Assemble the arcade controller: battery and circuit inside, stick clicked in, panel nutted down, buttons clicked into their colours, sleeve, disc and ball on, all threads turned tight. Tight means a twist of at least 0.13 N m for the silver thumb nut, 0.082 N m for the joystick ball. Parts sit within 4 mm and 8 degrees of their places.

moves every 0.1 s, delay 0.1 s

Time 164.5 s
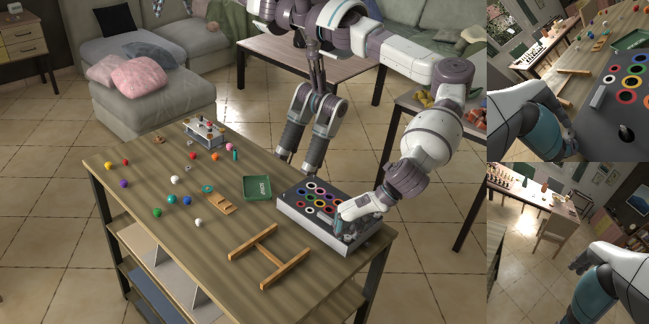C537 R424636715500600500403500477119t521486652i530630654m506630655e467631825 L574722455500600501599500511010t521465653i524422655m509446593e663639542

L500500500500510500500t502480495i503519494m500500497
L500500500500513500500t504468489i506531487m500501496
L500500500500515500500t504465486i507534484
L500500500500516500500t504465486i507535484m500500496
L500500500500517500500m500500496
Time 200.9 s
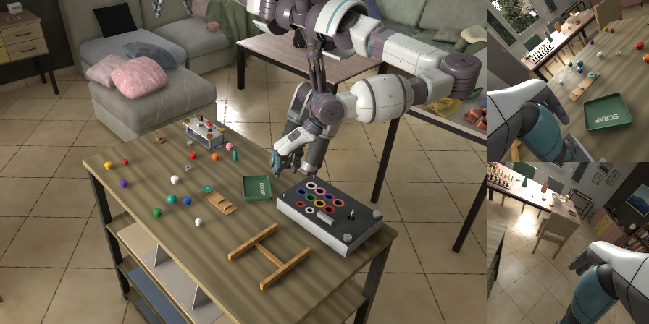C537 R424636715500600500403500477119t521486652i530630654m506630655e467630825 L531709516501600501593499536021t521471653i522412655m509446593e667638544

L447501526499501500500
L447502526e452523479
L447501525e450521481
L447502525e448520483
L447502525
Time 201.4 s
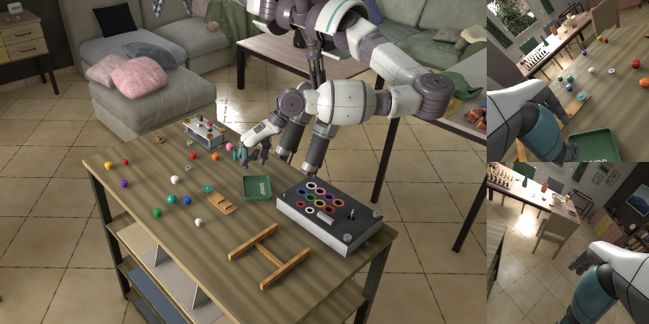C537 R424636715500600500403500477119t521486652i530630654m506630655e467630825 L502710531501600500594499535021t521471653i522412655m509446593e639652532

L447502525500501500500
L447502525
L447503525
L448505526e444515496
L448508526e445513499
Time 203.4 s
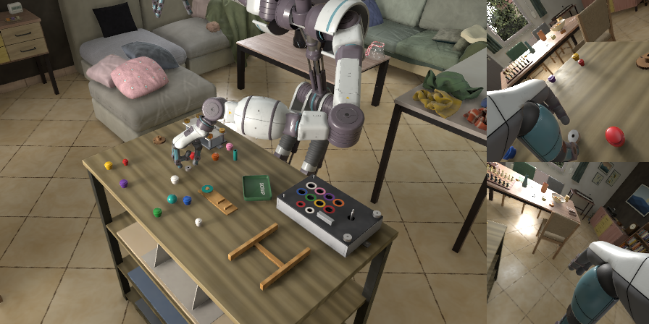C537 R424636715500600500403500477119t521486652i530630654m506630655e467630825 L446732559500600501594499533021t521471653i522412655m509446593e582676534

L500506500
L500507500
L500506500
L500506500
L500506500
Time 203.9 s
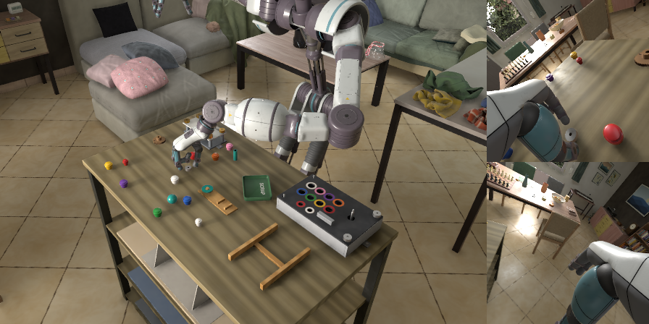C537 R424636715500600500403500477119t521486652i530630654m506630655e467630825 L446735559500600501595499533021t521471653i522412655m509446593e582677535

L500507500
L500505500
L500500500
hold
Li500501500
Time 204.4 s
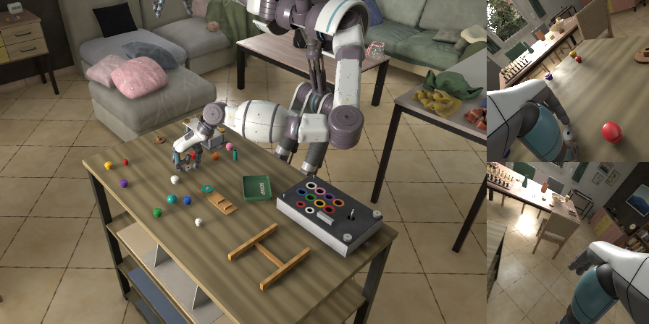C537 R424636715500600500403500477119t521486652i530630654m506630655e467630825 L446736559500600501595500533021t521471653i522412655m509446593e582678535

hold
hold
hold
L501500499499500501500t500499500i500502500
L501500499499499501500t501496500i501505500
Lt501495500i501505500
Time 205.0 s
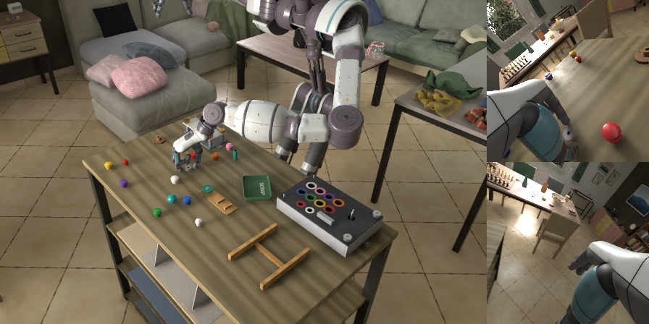C537 R424636715500600500403500477119t521486652i530630654m506630655e467630825 L446736559500600500595500533020t521470653i522414655m509446593e583678535

Lt500495500i500505500
Lt500496500i500505500
Lt500496500i501505500
Lt500496500i501506500
Lt500501500i500502500
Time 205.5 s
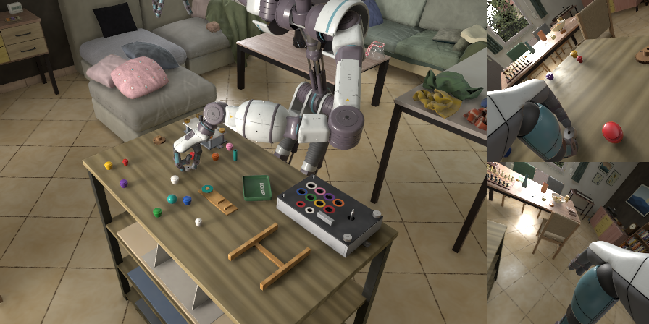C537 R424636715500600500403500477119t521486652i530630654m506630655e467630825 L446736559499600500594501533010t522464653i523421655m509446593e583678535

Lt500496499i500505499m500500499
Lt501491498i501509497m500500496
Lt501487496i502511496
L501495500t502488497m500500496
L503485500t502487497i502511497m500500496
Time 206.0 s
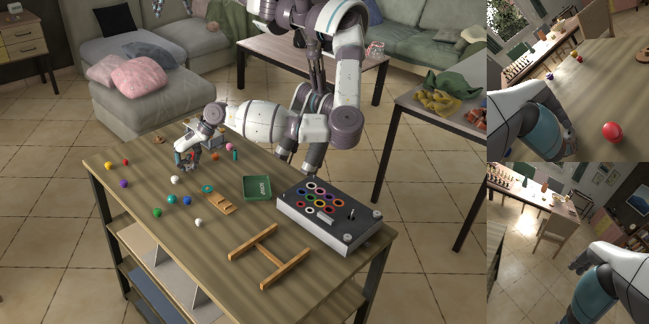C537 R424636715500600500403500477119t521486652i530630654m506630655e467630825 L446736559499600500594501533008t521463653i524424655m509446589e583678535

L513476497t502488497m500500496
L529474493m500500496
L545478489m500500496
L554482487500499500500e553481491
L558486486m500500496
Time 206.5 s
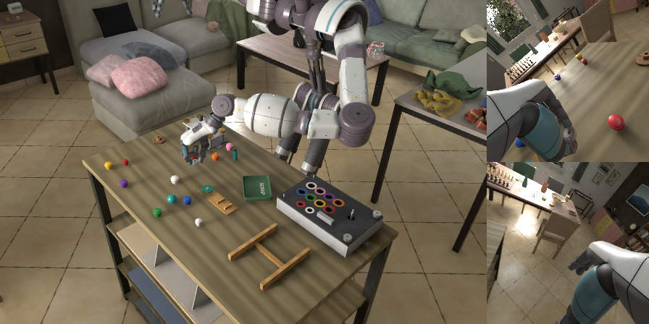C537 R423636715500600500403500477119t521486652i530630654m506630655e467630825 L456726556499600499594501533007t521462653i524423655m509446584e593674532

L559488486501499499500
L559491486501499499500
L558491486501498499500m500499498
L559492486
L559492486e561470509
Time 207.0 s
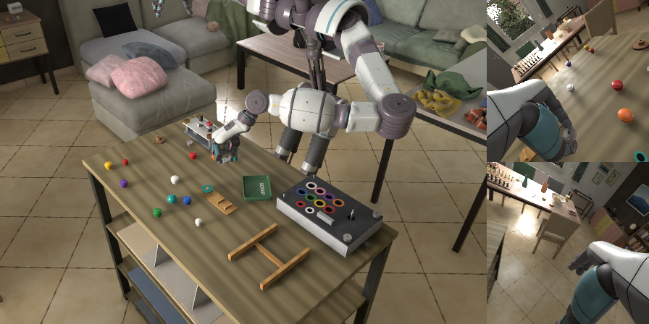C537 R424636715500600500403500477119t521486652i530630654m506630655e467630825 L488720548499600500593501536008t521462653i524423655m509445579e629662531

L559493486500499499500
L559492486t503489498
L558492486501498500500
L558492486
L558493486
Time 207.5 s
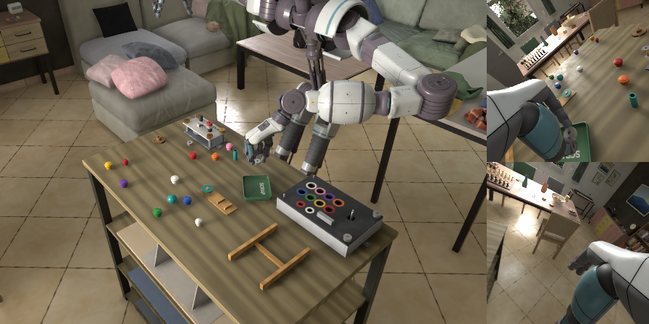C537 R424636715500600500403500477119t521486652i530630654m506630655e467630825 L517716540499600500592501538008t521462653i524423655m509445579e659645540

L559493486500499499500
L559495486
L559497486501499499500
L556500486501499500500
L553504487e532468534
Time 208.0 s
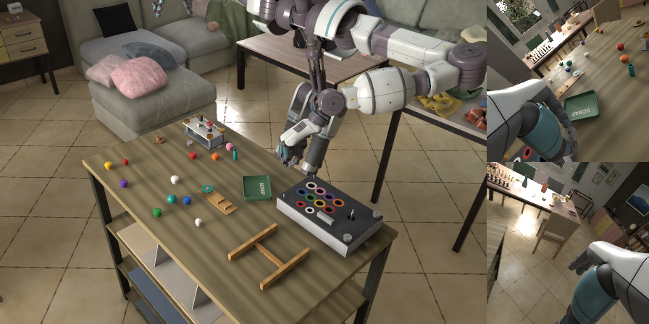C537 R424636715500600500403500477119t521486652i530630654m506630655e467630825 L546713533499600500592501539008t522462653i524423655m509445579e683625556

L542510490500499500500
L526515493t503488497
L512516497
L503510498
L500502499500500499500
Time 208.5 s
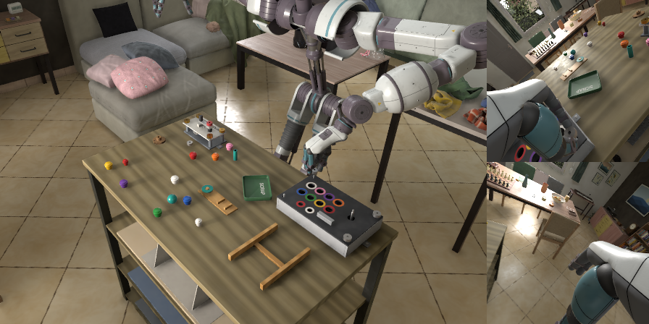C537 R424636715500600500403500477119t521486652i530630654m506630655e467630825 L562718529499600500592501540008t522462653i524423655m509445579e689619563

hold
hold
hold
hold
L499501499
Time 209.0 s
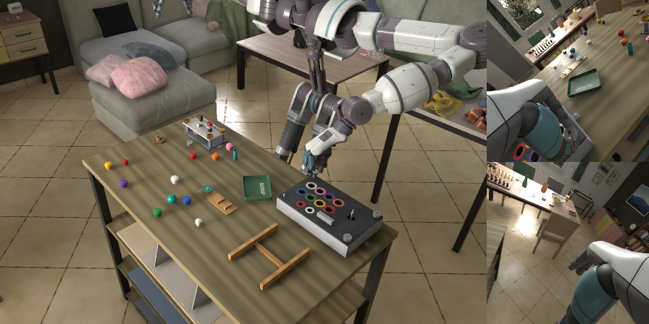C537 R424636715500600500403500477119t521486652i530630654m506630655e467630825 L562718529500600500592500540008t522462653i524423655m509445579e689619563

hold
L499502499
L499504499
L500506500
L500506500
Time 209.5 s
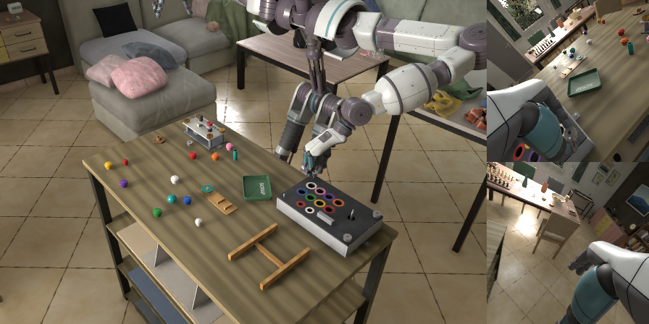C537 R424636715500600500403500477119t521486652i530630654m506630655e467630825 L561720528500600500592500540008t522462653i524423655m509445579e688620562

L500499500
hold
hold
hold
hold
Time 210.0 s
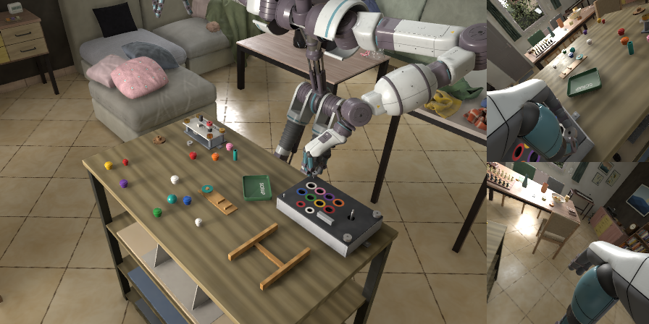C537 R424636715500600500403500477119t521486652i530630654m506630655e467630825 L561720528500600500592500540008t522462653i524423655m509445579e688620562

hold
hold
L500501500
hold
L501503500
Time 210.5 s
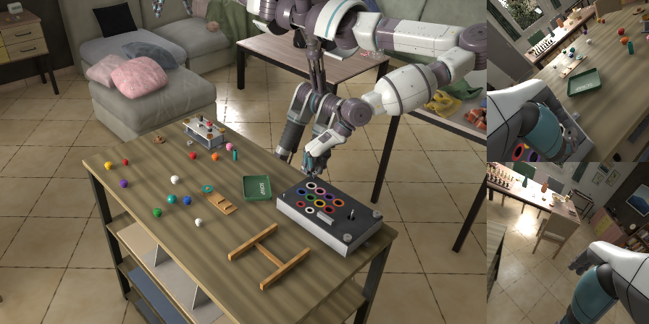C537 R424636715500600500403500477119t521486652i530630654m506630655e467630825 L561720528500600500592500540008t522462653i524423655m509445579e688620562

L500505500
L500506500
L500506500
hold
L500500500
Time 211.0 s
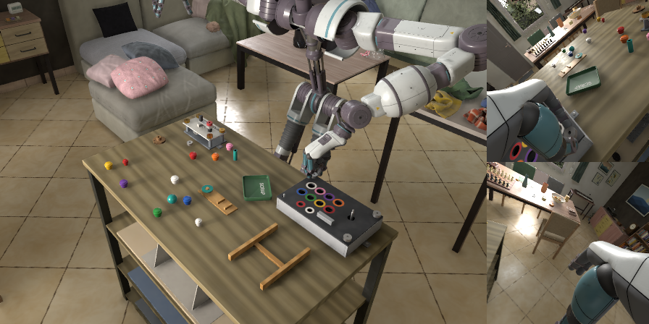C537 R424636715500600500403500477119t521486652i530630654m506630655e467630825 L561722528500600500592500540008t522462653i524424655m509445579e688620561

hold
hold
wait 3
L495500498t503490498i501509498
L491499496t501496499i500503499
L491499491501500500500t500499500i500499500
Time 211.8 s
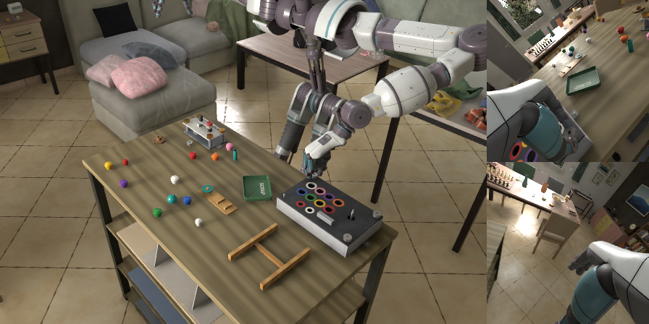C537 R424636715500600500403500477119t521486652i530630654m506630655e467630825 L561722528500600500591500540008t522463654i524424655m509445579e687620561

L493500487t500497499i500497500
L492500484500500500500t500495499i499496501
L492501487t501494499i500497501
L504500494t503495499i500496500
L520500503t503499499i499494500m500501504
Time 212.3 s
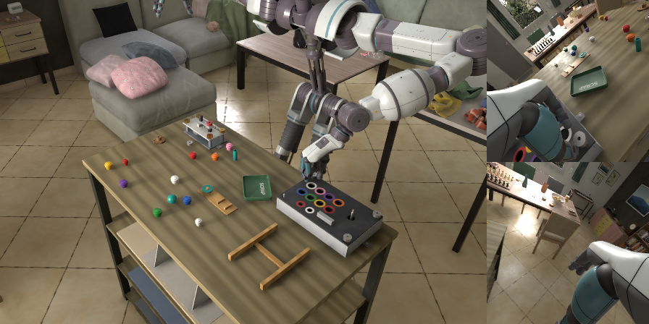C537 R424636715500600500403500477119t521486652i530630654m506630655e467630825 L558722522500600500592499540015t520469654i524422655m509445579e685623558

L529499511t503501499m500500507
L526499515t500502500m500500507
L511500513t499501500m499500508
L495501509m499501506
L486502509m500501505
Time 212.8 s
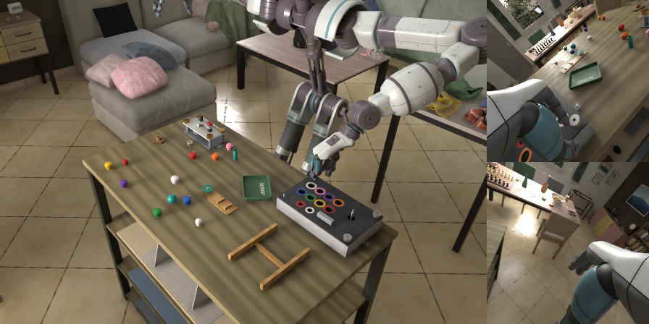C537 R424636716500600500403500477119t521486652i530630654m506630655e467630825 L568721527500600500591500541019t522469653i522414655m509446588e690616564

L487501512i501503499m500500503
L493499515i501505499m500499502
L499499516
L504500515i501506499m500500501
L505500512i501508498
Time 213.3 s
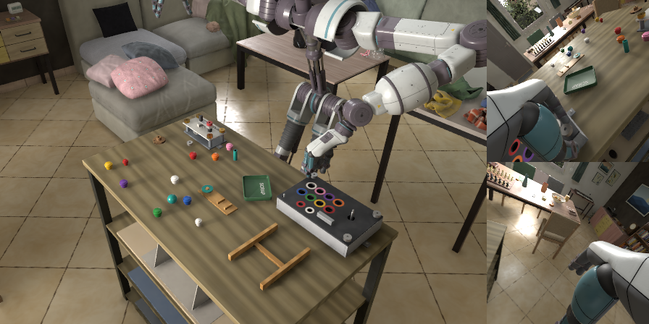C537 R423636715500600500403500477119t521486652i530630654m506630655e467630825 L563721533500600500591500540020t522469653i522411655m509445592e689617564

L494500505
L479501497i500507499
L470501490
L473501487i499498501
L489499488i500497501
